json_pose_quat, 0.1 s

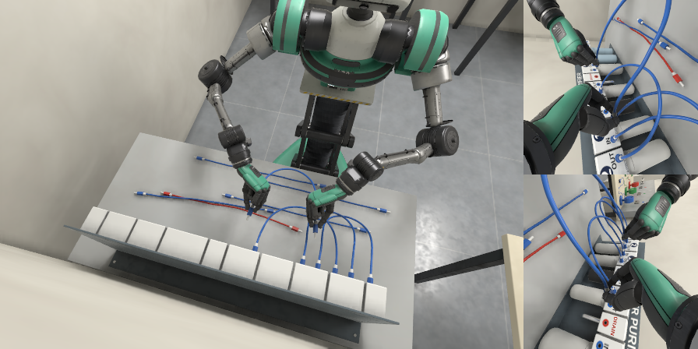R 599 -181 222, 71 -7 -70, 11 99 1, 2, tips 15 35 124, 17 58 126, 7 46 63, -11 43 56, -22 42 51. L 599 16 222, 71 8 -70, -10 99 1, 1, tips 17 -36 124, 16 -59 126, 7 -45 63, -10 -43 56, -22 -42 51. Base. Camera 872 -55 1022, -43 -14 -89, -26 96 -2
{"right": {"position": [0.599, -0.181, 0.222], "rotation": [0.387, 0.052, 0.920, -0.017], "gripper": 0.002, "thumb": [0.015, 0.035, 0.124], "index": [0.017, 0.058, 0.126], "middle": [0.007, 0.046, 0.063], "ring": [-0.011, 0.043, 0.056], "little": [-0.022, 0.042, 0.051]}, "left": {"position": [0.599, 0.016, 0.222], "rotation": [0.384, -0.046, 0.922, 0.022], "gripper": 0.001, "thumb": [0.017, -0.036, 0.124], "index": [0.016, -0.059, 0.126], "middle": [0.007, -0.045, 0.063], "ring": [-0.010, -0.043, 0.056], "little": [-0.022, -0.042, 0.051]}, "base": [0.000, 0.000, 0.000]}

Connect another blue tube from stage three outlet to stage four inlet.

{"right": {"position": [0.631, -0.182, 0.215], "rotation": [0.386, 0.025, 0.922, -0.007], "gripper": 0.000, "thumb": [0.018, 0.062, 0.113], "index": [0.020, 0.033, 0.114], "middle": [0.007, 0.045, 0.063], "ring": [-0.010, 0.043, 0.056]}, "left": {"position": [0.631, -0.020, 0.214], "rotation": [0.381, -0.017, 0.925, 0.006], "gripper": 0.000, "thumb": [0.019, -0.065, 0.111], "index": [0.021, -0.030, 0.113], "little": [-0.021, -0.041, 0.052]}}
